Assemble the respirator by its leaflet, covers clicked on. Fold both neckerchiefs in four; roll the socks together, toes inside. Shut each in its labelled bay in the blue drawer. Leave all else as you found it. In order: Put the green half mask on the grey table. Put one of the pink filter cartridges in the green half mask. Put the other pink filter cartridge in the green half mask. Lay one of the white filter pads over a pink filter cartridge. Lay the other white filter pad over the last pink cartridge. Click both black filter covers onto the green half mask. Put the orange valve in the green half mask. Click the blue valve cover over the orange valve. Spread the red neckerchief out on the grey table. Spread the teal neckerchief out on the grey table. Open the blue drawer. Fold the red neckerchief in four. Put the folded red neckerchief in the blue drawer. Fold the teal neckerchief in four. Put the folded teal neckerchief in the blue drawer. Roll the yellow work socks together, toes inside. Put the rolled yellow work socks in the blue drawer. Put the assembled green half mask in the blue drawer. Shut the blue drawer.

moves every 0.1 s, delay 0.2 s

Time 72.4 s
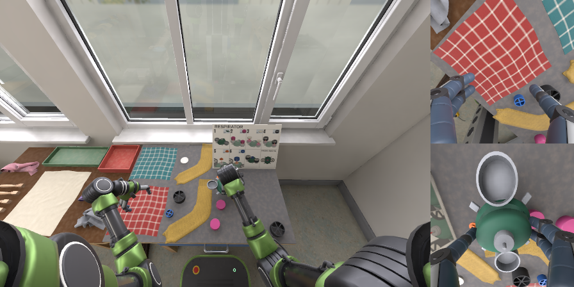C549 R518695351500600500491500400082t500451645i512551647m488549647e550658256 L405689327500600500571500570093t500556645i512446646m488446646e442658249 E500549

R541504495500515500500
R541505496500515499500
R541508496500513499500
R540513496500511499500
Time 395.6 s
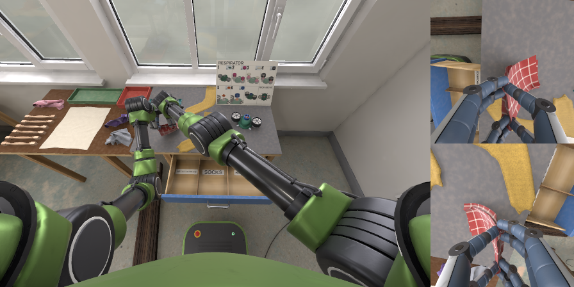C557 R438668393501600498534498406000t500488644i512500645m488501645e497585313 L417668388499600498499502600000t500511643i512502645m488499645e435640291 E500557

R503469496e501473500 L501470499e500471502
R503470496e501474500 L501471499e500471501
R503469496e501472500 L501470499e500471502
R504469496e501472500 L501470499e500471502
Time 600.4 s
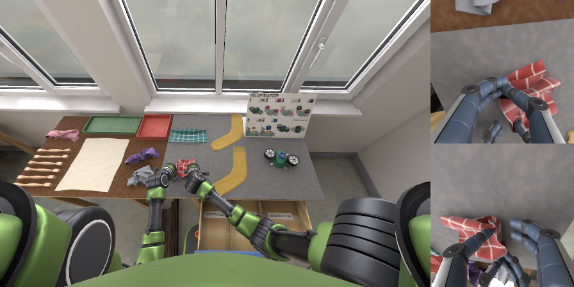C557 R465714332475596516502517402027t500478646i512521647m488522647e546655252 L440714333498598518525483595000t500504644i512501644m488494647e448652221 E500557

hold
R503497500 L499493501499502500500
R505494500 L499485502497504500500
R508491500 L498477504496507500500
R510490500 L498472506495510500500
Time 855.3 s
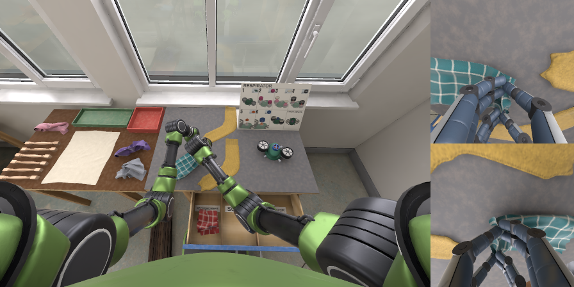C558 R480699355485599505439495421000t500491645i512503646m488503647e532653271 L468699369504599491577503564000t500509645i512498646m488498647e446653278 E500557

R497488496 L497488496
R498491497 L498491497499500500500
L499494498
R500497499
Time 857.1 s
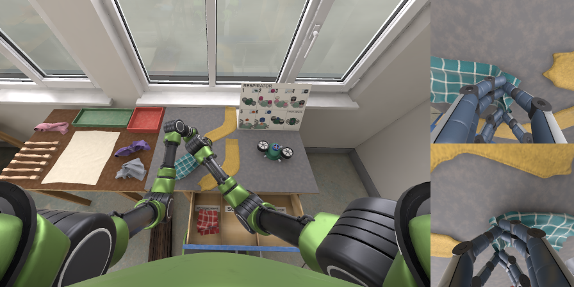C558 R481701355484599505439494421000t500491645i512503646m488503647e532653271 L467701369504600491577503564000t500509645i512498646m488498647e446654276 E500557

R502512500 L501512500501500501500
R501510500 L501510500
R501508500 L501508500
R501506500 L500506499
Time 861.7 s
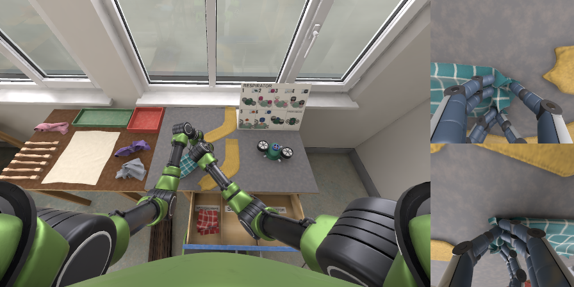C558 R481707356480597514438499422000t500491645i512503646m488503647e535655267 L472708371499600491580507560026t500522645i512479647m488479646e448653280 E500557

L500502498
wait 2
L499502498t500496500i500505500m500505500
L498503497
L497502496t500496500i500505500m500505500
L497502496t500496500i500505500m500505500
L497502496t500496501i500505500m500505500
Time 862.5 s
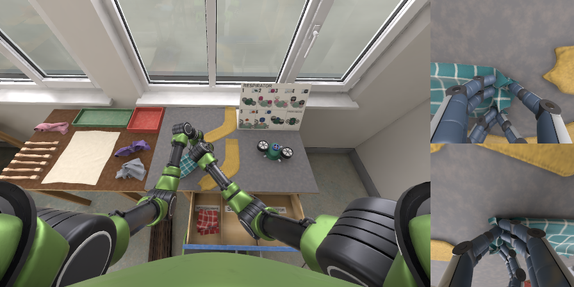C558 R481707356480597514438499422000t500491645i512503646m488503647e535655267 L472708370499600491580507560019t500519645i512482647m488482647e448653279 E500557

L497502496i500505500m500505500
L496502495t500496501i500505500m500505500
L496503495t500496500i500505500m500505500
L496503495t500495500i500505500m500505500
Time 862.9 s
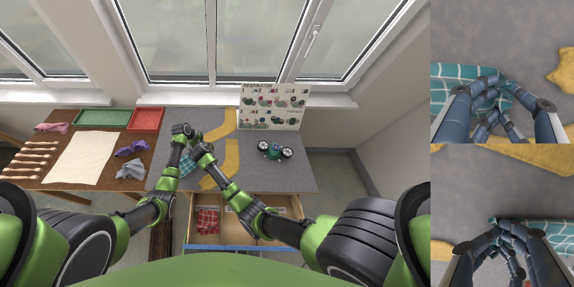C558 R481707356480597514438499422000t500491645i512503646m488503647e535655267 L471708370499600491580507560010t500514645i512488647m488487647e447653278 E500557

L497502495t500497500i500505500m500506500
L497502496t500501500i500505500m500506499
Li500505500m500506499
Li500505500m500507499
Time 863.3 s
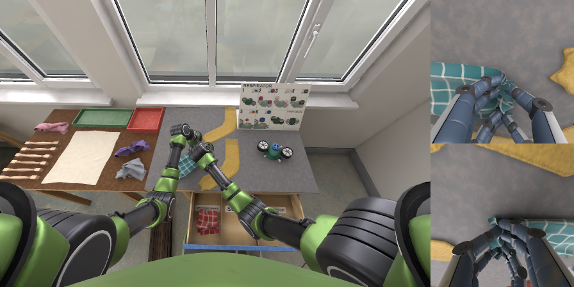C558 R481707356480597514438499422000t500491645i512503646m488503647e535655267 L470709369498600490580507560000t500510645i512493647m488492647e447654277 E500557

L500503498i500505500
Lt500491497i500506497m500507497
L500502498t500481491i500513493m500513492
Lt500474485i500518489m500519488
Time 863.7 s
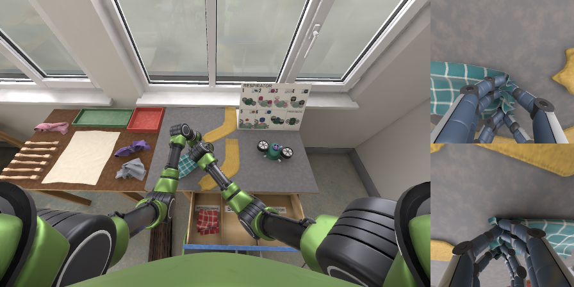C558 R481707356480597514438499422000t500491645i512503646m488503647e535655267 L469708368498600490580507560000t500512645i512498647m488497647e447654277 E500557

L500502498t500475486
hold
Lm500518490
hold
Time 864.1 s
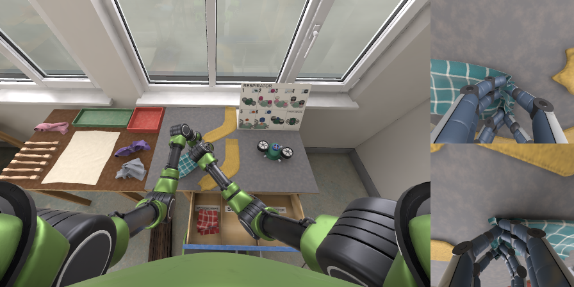C558 R481707356480597514438499422000t500491645i512503646m488503647e535655267 L469709368498600490580507560000t500510644i512498646m488498646e447654277 E500557

hold
hold
hold
hold
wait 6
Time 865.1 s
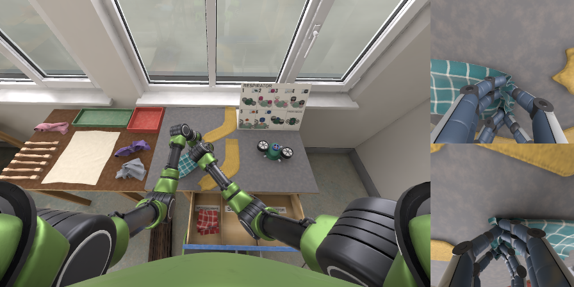C558 R481707356480597514438499422000t500491645i512503646m488503647e535655267 L469709368498600490580507560000t500510644i512498646m488498646e447654277 E500557

hold
hold
hold
hold
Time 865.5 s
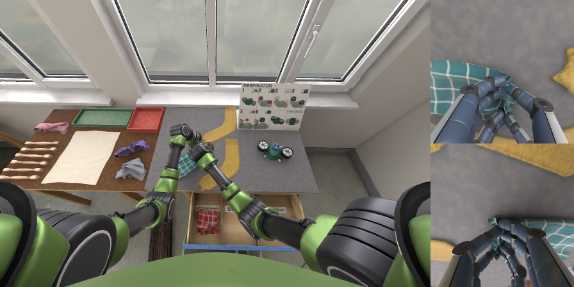C558 R481707356480597514438499422000t500491645i512503646m488503647e535655267 L469709368498600490580507560000t500510644i512498646m488498646e447654277 E500557

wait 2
R501498499 L500499499
R501496499 L500497499
R500493499 L500494499
R500490499 L499490499500500499500
R499487499 L499486499499500499500
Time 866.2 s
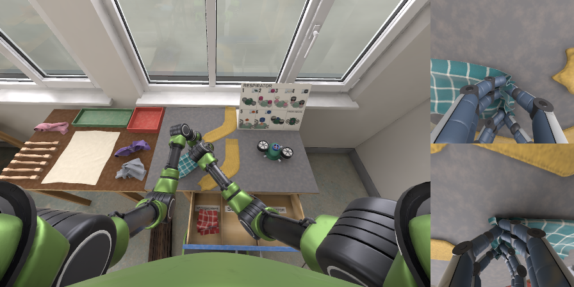C558 R481706356480597514438499422000t500491645i512503646m488503647e535655267 L469708368498599490580507560000t500510644i512498646m488498646e447654277 E500557

R499485498 L498483498
R498483497 L497480499
R498482496 L496479498499500499500
R497481496 L496478497
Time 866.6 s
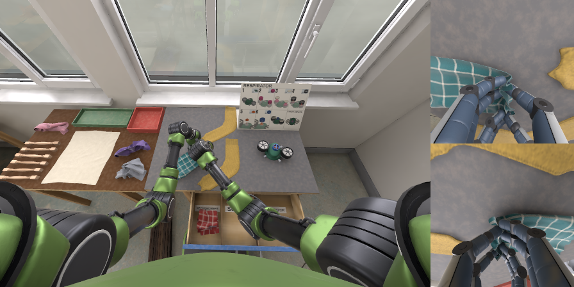C558 R481701356480597514438499422000t500491645i512503646m488503647e535655267 L468703368499599489580507560000t500510644i512498646m488498646e446654277 E500557

R496481495 L496478496
R496483495 L496481496499500500500
R497485496 L496484496
R498489496 L496488497
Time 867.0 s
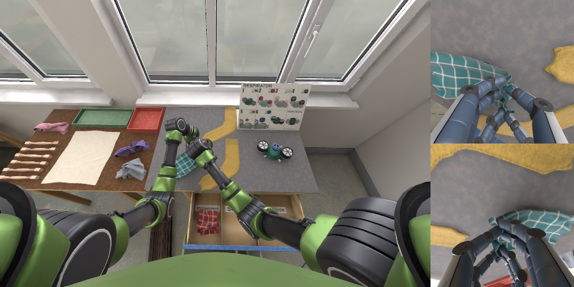C558 R479695354480597514438499422000t500491645i512503646m488503647e534654267 L467695367500599488580507560000t500510644i512498646m488498646e446653278 E500557

R498491497 L497490497499500499500
hold
hold
hold
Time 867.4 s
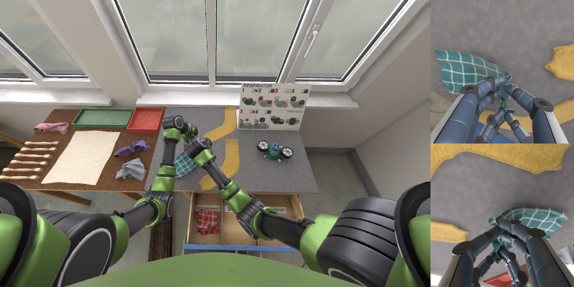C558 R478692354480597514438499422000t500491645i512503646m488503647e534654267 L466692366501599487580507560000t500510644i512498646m488498646e446653278 E500557

hold
hold
hold
hold
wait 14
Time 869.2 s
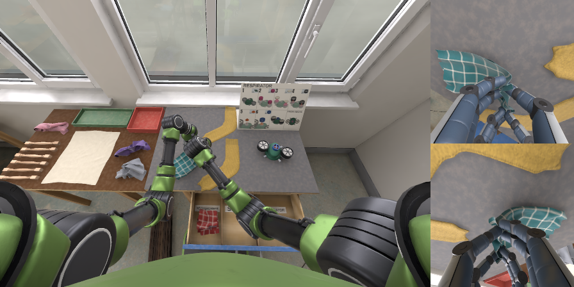C558 R478692354480597514438499422000t500491645i512503646m488503647e534654267 L466692366501599487580507559000t500510644i512498646m488498646e446653278 E500557

hold
hold
hold
hold
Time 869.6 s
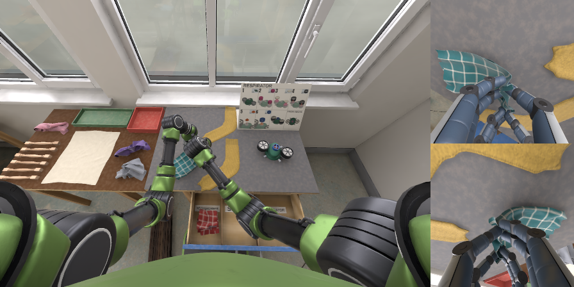C558 R478692354480597514438499422000t500491645i512503646m488503647e534654267 L466692366501599487580507559000t500510644i512498646m488498646e446653278 E500557

hold
hold
hold
hold
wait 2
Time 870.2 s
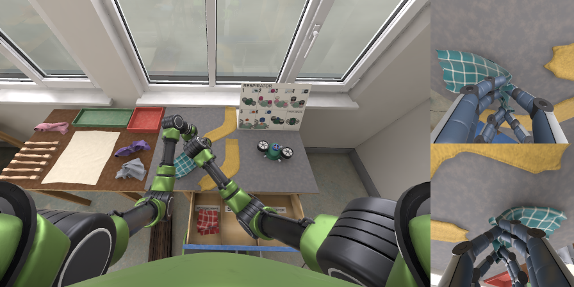C558 R478692354480597514438499422000t500491645i512503646m488503647e534654267 L466692366501599487580507559000t500510644i512498646m488498646e446653278 E500557

hold
hold
hold
hold
hold
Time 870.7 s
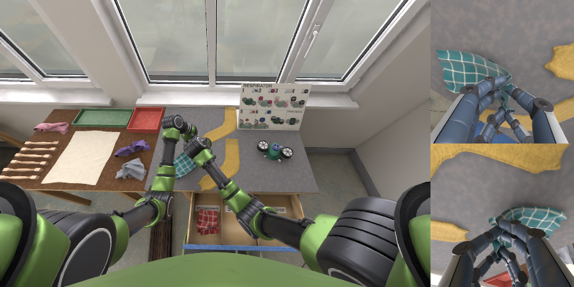C558 R478692354480597514438499422000t500491645i512503646m488503647e534654267 L466692366501599487580507559000t500510644i512498646m488498646e446653278 E500557

hold
hold
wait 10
R499495498500499500500 L498495498500498500500
R498491497500497500500 L496491496501496500500
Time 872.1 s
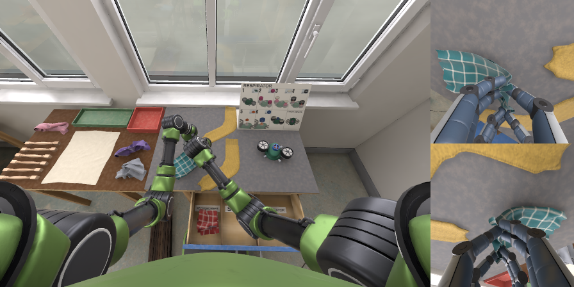C558 R478692354480597514438499422000t500491645i512503646m488503647e534654267 L466692366501599487580507559000t500510644i512498646m488498646e446653278 E500557

R496486496501495500500 L494486494501495499500
R495483496501494500500 L492482492501494499500
R494481495501493500500 L491480491501493499500
R494480495501493500500 L490479491501492499500
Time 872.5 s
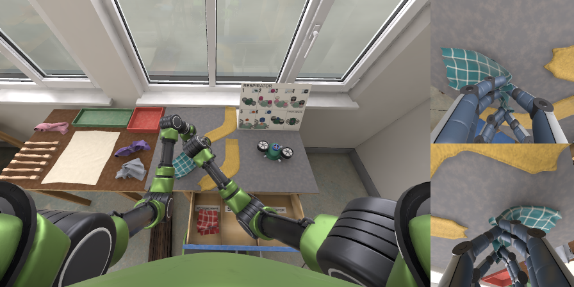C558 R477688353480597513442499419000t500491645i512503646m488503647e533654267 L464689365503599488577506564000t500510644i512498646m488498646e445654276 E500557

R494479495501493500500 L490479491501491499500
R494479495501493500500 L491479491501492498500
R494479495501492500500 L491480491501492498500
R493480495501492501500 L491480491501492498500
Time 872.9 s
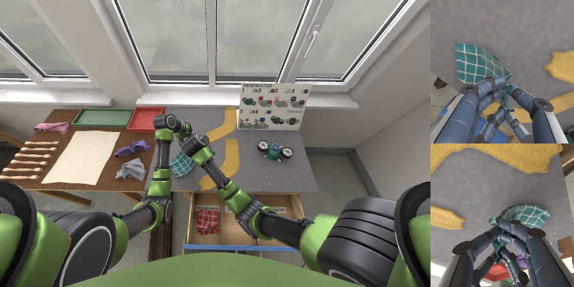C558 R475681351479597513449500414000t500491645i512503646m488503647e533654268 L460682362505599490570504571000t500510644i512498646m488498646e444655274 E500557

R493481495502492501500 L490480491501492499500
R493481495502492500500 L491480490501492499500
R494481495501492500500 L491481490501491499500
R493481495501492500500 L491481490501491498500
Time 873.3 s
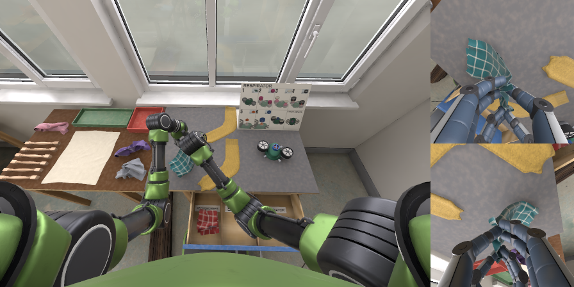C558 R472675350477597513457502410000t500491645i512503646m488503647e532654268 L457675359508599492564501577000t500510644i512498646m488498646e443656272 E500557

R493482495501492500500 L490482490501492498500
R493482495501492500500 L490482490501492498500
R494482495501493500500 L491482490501492499500
R494482496502493501500 L491482491501492499500
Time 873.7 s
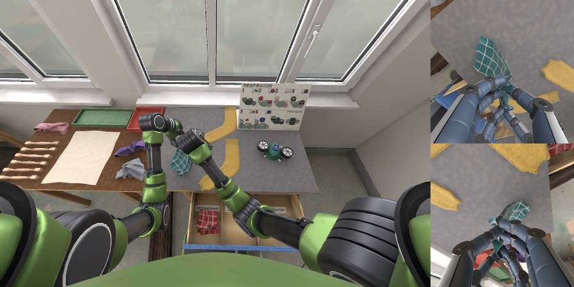C558 R469668348476596511467503406000t500491645i512503646m488503647e530653269 L453668356512599495554498584000t500510644i512498646m488498646e442656270 E500557

R493483496502493500500 L492483491501492499500
R493484495501492500500 L491483490501492498500
R493484495501492500500 L491484490501492498500
R493484495501492500500 L491484490501491499500
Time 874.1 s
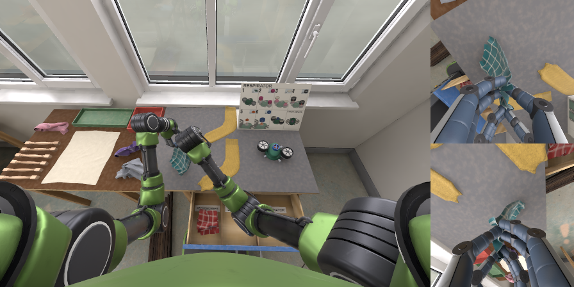C558 R467663348475596511474504404000t500491645i512503646m488503647e529652270 L451663354513599497547497588000t500510644i512498646m488498646e441656268 E500557

R493484495502492500500 L492484490501491499500
R493485495501492501500 L492484490501492499500
R493485495501492501500 L491485490501492498500
R493486496501492500500 L492485490501492498500
